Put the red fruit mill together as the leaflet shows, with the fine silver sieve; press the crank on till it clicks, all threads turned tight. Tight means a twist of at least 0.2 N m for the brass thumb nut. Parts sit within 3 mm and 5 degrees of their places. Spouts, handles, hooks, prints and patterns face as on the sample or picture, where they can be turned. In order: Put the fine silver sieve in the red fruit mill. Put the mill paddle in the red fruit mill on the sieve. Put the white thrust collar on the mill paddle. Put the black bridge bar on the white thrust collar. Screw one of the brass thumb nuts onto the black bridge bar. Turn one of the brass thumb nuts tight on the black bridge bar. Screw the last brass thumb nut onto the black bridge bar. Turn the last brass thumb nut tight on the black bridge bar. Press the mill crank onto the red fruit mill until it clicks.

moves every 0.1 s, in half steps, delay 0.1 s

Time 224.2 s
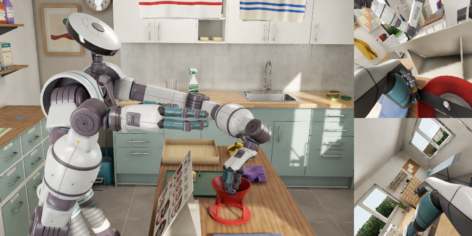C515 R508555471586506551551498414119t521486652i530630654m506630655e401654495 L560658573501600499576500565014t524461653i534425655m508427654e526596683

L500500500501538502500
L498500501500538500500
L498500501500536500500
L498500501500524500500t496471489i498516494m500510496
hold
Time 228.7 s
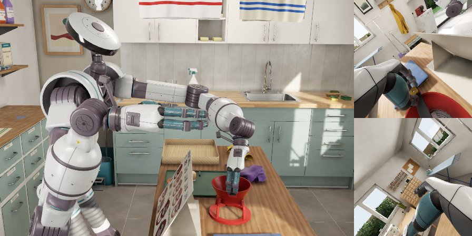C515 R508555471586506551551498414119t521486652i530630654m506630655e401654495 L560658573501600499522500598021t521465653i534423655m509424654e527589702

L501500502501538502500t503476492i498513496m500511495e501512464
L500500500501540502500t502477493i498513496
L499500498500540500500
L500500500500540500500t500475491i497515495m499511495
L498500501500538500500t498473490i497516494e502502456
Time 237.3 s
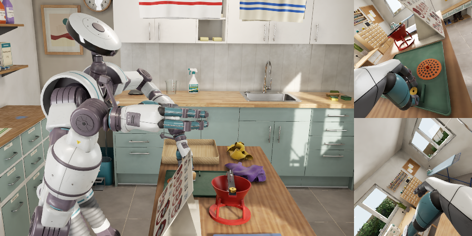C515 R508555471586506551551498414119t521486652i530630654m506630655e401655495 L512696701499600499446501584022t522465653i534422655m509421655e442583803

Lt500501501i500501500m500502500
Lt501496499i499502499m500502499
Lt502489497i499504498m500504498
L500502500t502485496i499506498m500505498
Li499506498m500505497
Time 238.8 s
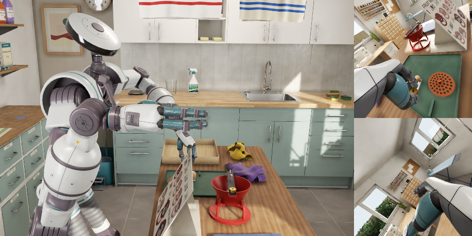C515 R507555471586506551551498414119t521486652i530630654m506630655e401655495 L515676695500600499423500564017t521463653i534427655m510424654e439580804

L557446412502436499500e632538446
L559452408502434499500e652540426
L559460408502434499500e659542409
L557466410502434499500e657544393
L557470410502436499500e653542373
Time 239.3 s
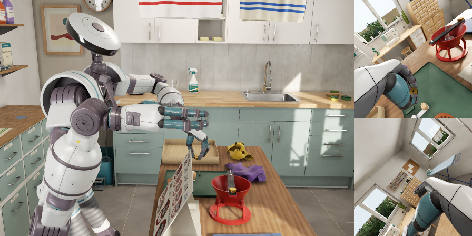C515 R508555471586506551551498414119t521486652i530630654m506630655e401654495 L529662674500600499401500514017t521463653i534427655m510424654e471589789

L559472408502434499500e645538359
L559472406503434500500e633534348
L560470403503432500500t503487497e622524339
L559472401501434502500e612488336
L560474400503436500500e602450336
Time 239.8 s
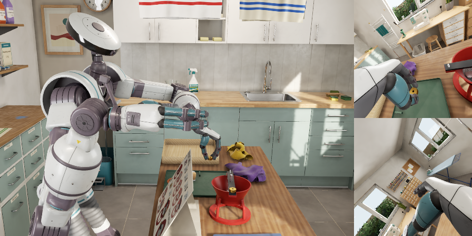C515 R508555471586506551551498414119t521486652i530630654m506630655e401654495 L545654651501600498410500456017t521463653i534427655m510424654e505598755

L561474402503438500500e586426338
L560478403503440500500e568424344
L554490412501444502500e551434357
L545502426501450502500e535448376
L528512457500458500500e519464416
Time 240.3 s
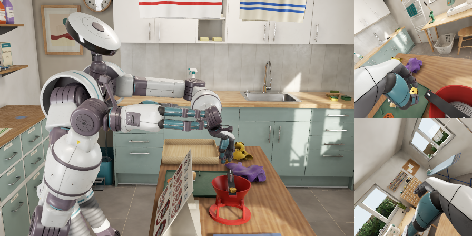C515 R508555471586506551551498414119t521486652i530630654m506630655e401654495 L560649627501600499446500416017t522463653i534427655m509425654e525583716

L512518483499470498500e508476451
L502516499499484498500e504490482
hold
hold
hold
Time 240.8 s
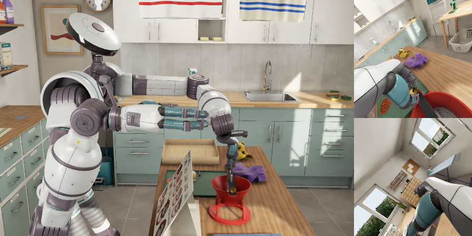C515 R508555471586506551551498414119t521486652i530630654m506630655e401655495 L564652621501600499467500406017t522463653i534427655m509425654e528578703

hold
hold
L501502502
L502506503503500500500e501488494
L501510502e501480492
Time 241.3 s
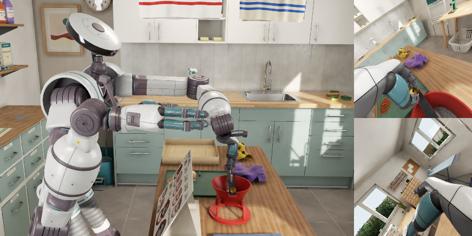C515 R508555471586506551551498414119t521486652i530630654m506630655e401655495 L564652621501600499467500406017t522463653i534427655m509425654e528578703

L500510500e501478492
L499512498e501482494
L500512500e500484493
L500510500e500482493
L500510500e501482492
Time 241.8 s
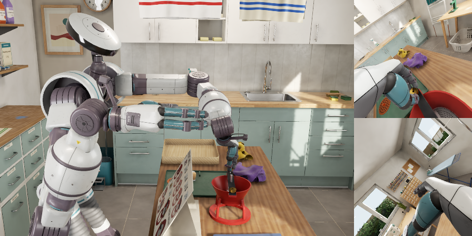C515 R508555471586506551551498414119t521486652i530630654m506630655e401655495 L564655622501600500467501406017t522463653i534427655m509425654e528573701

Le501488494
L500504500
R500500500
hold
hold
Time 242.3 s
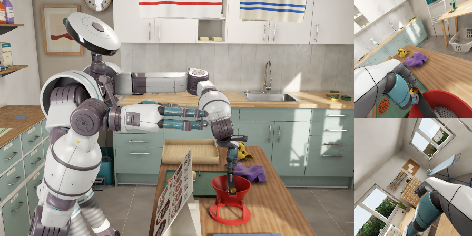C515 R508555471586506551551498414119t521486652i530630654m506630655e401654495 L564656622501600500467501406017t522463653i534427655m509425654e528570700

R502500499
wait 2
L502500499498520501500e500470503
L502500499500542503500i499506498m499506498e496452515
L503500498500574503500e493448540
L503500498498600501500t501488497m499505498
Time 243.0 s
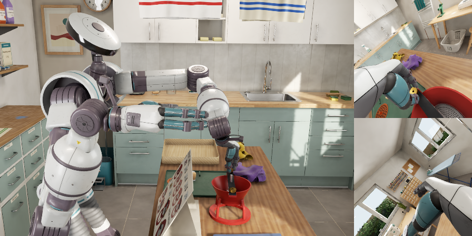C515 R508555471586506551551498414119t521486652i530630654m506630655e401655495 L564656622500600500449500414017t522463653i534427655m509425654e528565701

L502500499497614500500t502488497
L502500499497616500500i499505498
L503500498497614500500e467486610
L503500498497614500500e463484605
L503500498496610501500
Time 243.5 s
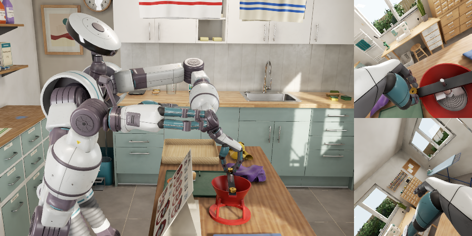C515 R508555471586506551551498414119t521486652i530630654m506630655e401655495 L564656621500600502400500496017t522463653i534427654m508425654e523559723

L502500499496604501500e466484578
L502500499496592501500
L500500497497582502500e484464522
L500502497497570502500
L502500496497558502500e496476498
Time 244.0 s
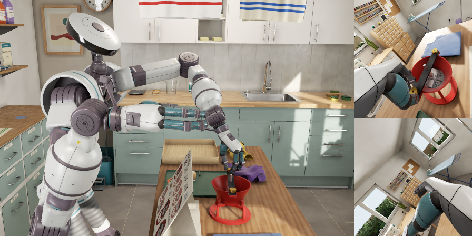C515 R508555471586506551551498414119t521486652i530630654m506630655e401655495 L564657621500600502430499572017t522463653i534427654m508425654e516552738

L502500496497550502500
L502500496497546502500t501488497m500503499e500522510
L502500496498544501500e500570527
L500500497498546501500e500604533
L502500499498552501500
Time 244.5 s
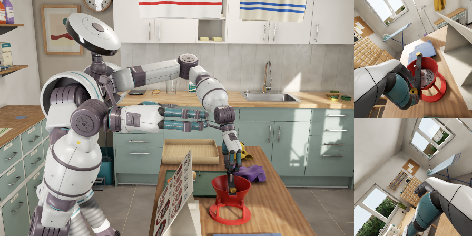C515 R508555471586506551551498414119t521486652i530630654m506630655e401655495 L564657621501600501467499594017t523464653i534427654m508426654e515554740

L500500497497558502500
L500500497500564503500t500487496
L500500497500572503500e516562468
L500500497500584503500
L500500497500594503500e531542424
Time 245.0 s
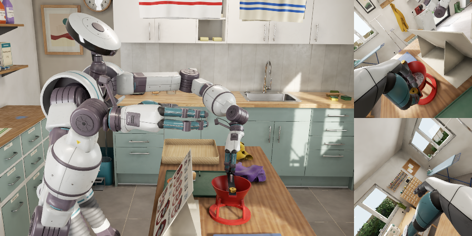C515 R508555471586506551551498414119t521486652i530630654m506630655e401655495 L564657621502600500523499597017t523463653i534427654m508425654e517575740

L500500497500604503500
L499498496501610502500e538516387
L498500497502614503500
L498500497504616502500e531484374
L498500497503616500500e526474381
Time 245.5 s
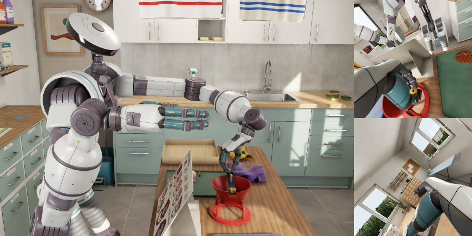C515 R508555471586506551551498414119t521486652i530630654m506630655e401654495 L564657622501600498592500538017t523463653i534426654m508425654e525582718

L499498498503612500500t499488497m500504499
L499500498504584502500e509486426
L499500498506552501500
L499498498504524499500
hold
